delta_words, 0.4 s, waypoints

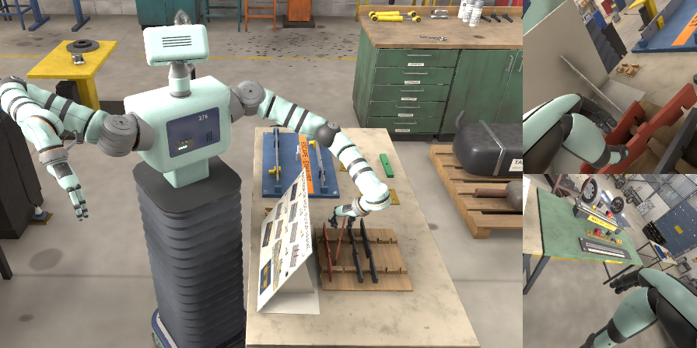R -455 716 903, 0 100 0, 58 0 -82, 81, tips 13 -10 103, 18 89 104, 3 90 105. L 284 1049 1214, 4 99 13, 96 0 -28, 28, tips 13 -19 104, 18 -60 105, 4 -60 105. Base. Camera 1151, 0 57 82, 100 0 0

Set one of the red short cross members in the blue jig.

R down 1 near 1 tipaway 0t500500500i500500500m500500500 L down 45 near 1 tipaway 0 open 1t500500500i500500500m500500500 B500500500
